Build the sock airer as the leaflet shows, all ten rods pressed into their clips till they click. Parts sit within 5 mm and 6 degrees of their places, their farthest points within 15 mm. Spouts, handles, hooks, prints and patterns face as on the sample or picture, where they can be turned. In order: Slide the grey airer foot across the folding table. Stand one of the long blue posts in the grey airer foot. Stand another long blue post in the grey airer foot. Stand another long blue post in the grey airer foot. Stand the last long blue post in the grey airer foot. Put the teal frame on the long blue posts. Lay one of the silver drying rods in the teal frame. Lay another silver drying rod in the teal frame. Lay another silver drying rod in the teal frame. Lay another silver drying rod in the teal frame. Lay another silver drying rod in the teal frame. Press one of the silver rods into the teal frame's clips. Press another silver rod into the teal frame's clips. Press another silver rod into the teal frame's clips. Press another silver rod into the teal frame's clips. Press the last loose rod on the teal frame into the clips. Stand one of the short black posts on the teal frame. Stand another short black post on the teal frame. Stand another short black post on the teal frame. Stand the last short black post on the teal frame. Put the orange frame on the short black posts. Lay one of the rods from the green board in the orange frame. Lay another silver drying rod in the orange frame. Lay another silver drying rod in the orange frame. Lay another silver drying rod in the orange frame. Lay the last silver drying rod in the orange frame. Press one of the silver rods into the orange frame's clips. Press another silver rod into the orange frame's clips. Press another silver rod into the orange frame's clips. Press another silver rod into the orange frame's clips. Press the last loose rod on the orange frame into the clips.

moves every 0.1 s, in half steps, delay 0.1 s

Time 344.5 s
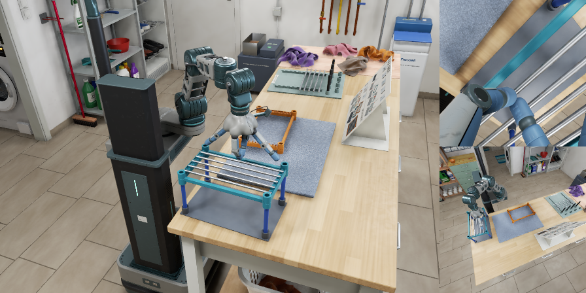C533 R514684516500600500458500409000t500494658i623500639m500508658r376500639e479626579

R498522496t500504498m500495497r507500506
R499524497t500503498i493500505m500496497r506500505
R500524500t500503498i493500505r505500504
R500524500t500504498m500493497r503500502
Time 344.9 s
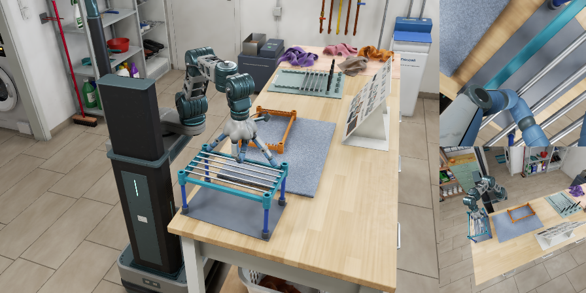C533 R514688515501600500458500409000t500495656i615500646m500507656r384500645e480626579

R500530500i499500501r500500499
R500536500t500504498i502500499m500493497r499500499
R500540500t500505498i503500498m500493497
hold
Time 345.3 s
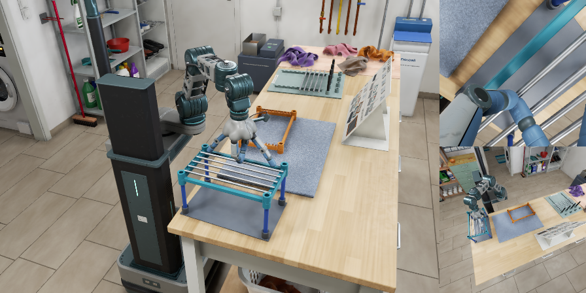C533 R513688515501600498458499409000t500496656i615500646m500506656r384500645e480626580

Ri502500498r499500499
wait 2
R500526500
R499514502
R497512501
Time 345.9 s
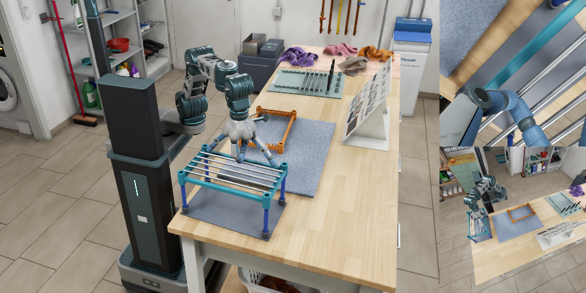C533 R513688515501600499458499409000t500496656i617500644m500506656r383500644e480626580

R496508502
R496494502r499500500
R497480498
R491480479t500504498
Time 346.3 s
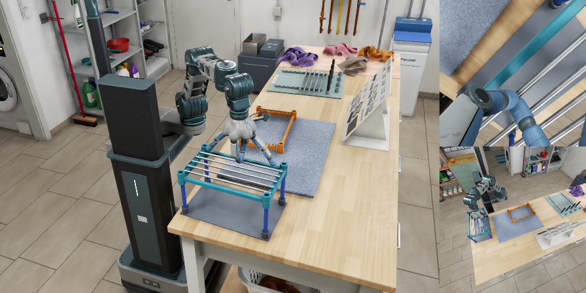C533 R513687516501600500458500409000t500495657i617500644m500507657r383500644e480626580

R486490464t500505497m500490495
R486506464t500506496i499500501m500489494r498500498
R493514480t500507496m500487493r499500499
R497520494t500509495i498500502m500485492
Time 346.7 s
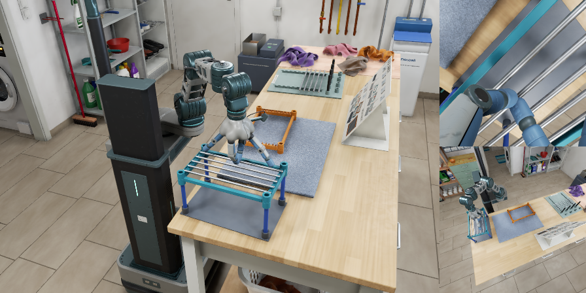C533 R510686510500600500458500409000t500494657i616500644m500508658r382500643e478628574

R499524497t500510495m500484491
R500524500t500511494i498500502m500483490r503500502
R502528501t500508496m500489494r504500503
R502536501t500506498i500500499m500494497
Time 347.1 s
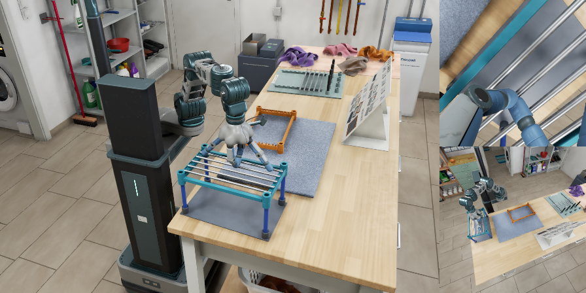C533 R510688509501600499458500409000t500495657i615500646m500505656r383500644e479628574

R502542501i504500497r501500501
R502542501t500506497i503500497m500493497r499500499
hold
hold
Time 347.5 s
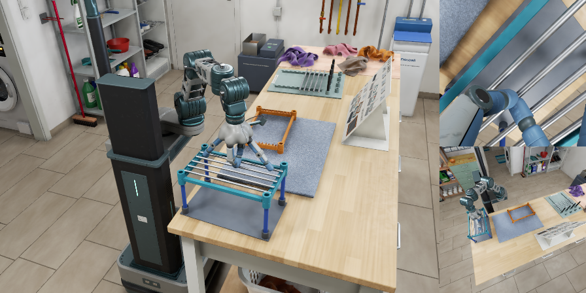C533 R510688509501600498458499409000t500495657i617500644m500506656r384500645e479627575

R500520500
R500498500
R501488498
R499480497r499500499
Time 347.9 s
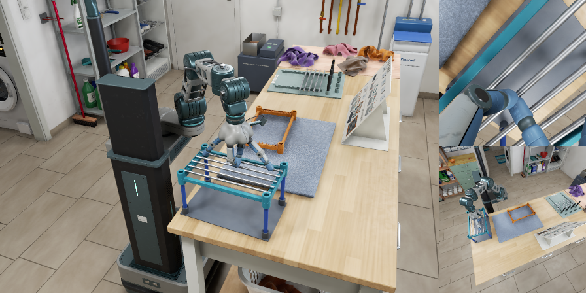C533 R510687509500600500458500409000t500495657i617500644m500506657r384500644e479628574

R493482480t500505497e478500469
R484492463500500500500t500506497r499500500e464498450
R481508464t500507496i500500501m500490494r500500501e472500461
R489518480i499500501m500489494r502500501e490502485
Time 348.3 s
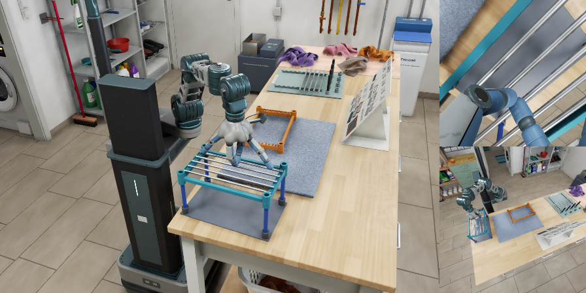C533 R508684504500600500458500409000t500493658i617500644m500508658r382500644e474628566

R498522496t500509495i498500502m500488493r501500500e504502500
R503524499t500510494m500486492r501500500e509500508
R500524500t500508496i494500504m500489494r507500505e508500507
R500528500t500506498i498500502m500493497r504500503
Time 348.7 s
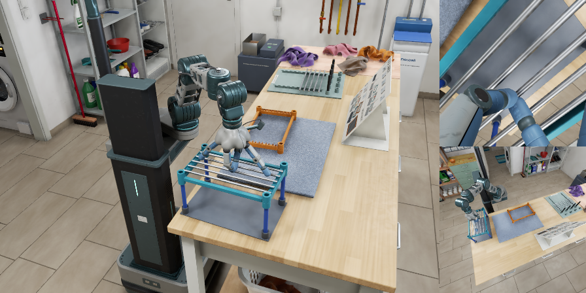C533 R507688503501600500458500409000t500495657i615500645m500506656r384500645e475628567

R500536500t500506497i500500499r501500501
R502542501r497500498
Ri504500496r496500497
R500542500i505500496
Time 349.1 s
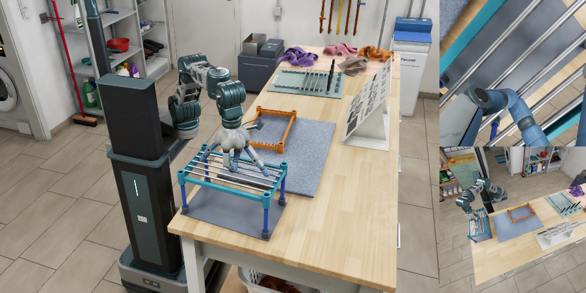C533 R507688503501600498458499409000t500494657i615500646m500506656r386500646e475628568

hold
hold
R501520498
R501500498
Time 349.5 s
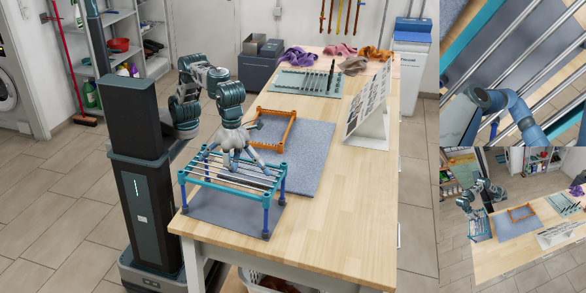C533 R507688503501600498459499409000t500494657i619500643m500506656r384500645e475628568

R501488498e488500484
R498480496i501500499r499500499e474496476
R490482478t500505497m500493496e465500460
R482494462t500506497
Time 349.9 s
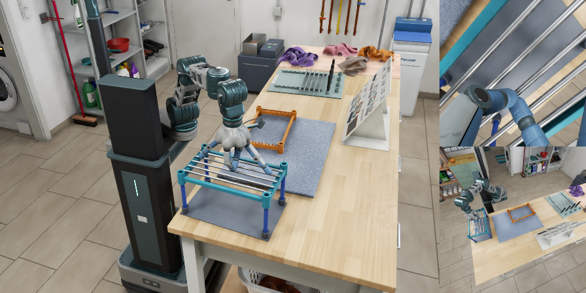C533 R507685502500600500458500409000t500494658i620500642m500507658r384500644e471629562

R482510467m500491495
R489518482t500509495i499500500m500488493r501500501
R499520495i499500501
R499522497t500510494i498500502m500486492r502500502
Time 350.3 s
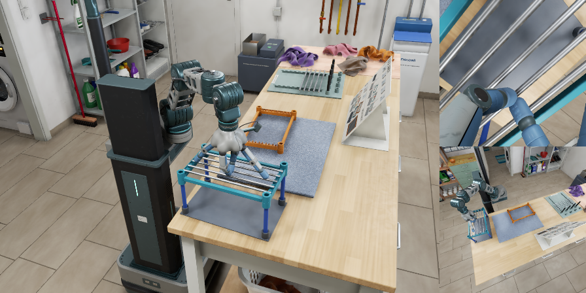C533 R504687496500600500458500409000t500493658i619500642m500507658r384500644e469631558

R500524500t500508496i493500505m500490494r505500504e494498499
R502530501t500505498i496500503m500494497
R500536500i499500501m500493497r501500501
R500542500i500500499r498500498
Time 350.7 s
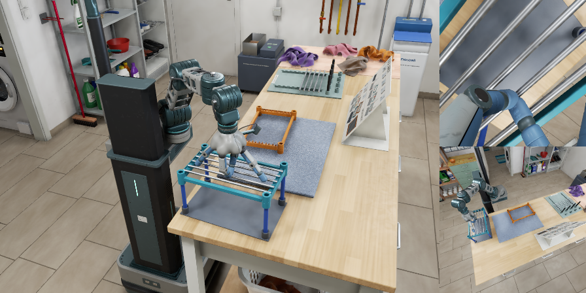C533 R504688496501600499458499409000t500496657i615500646m500506656r388500648e468630559

Ri501500499r496500497
R501542498
hold
hold
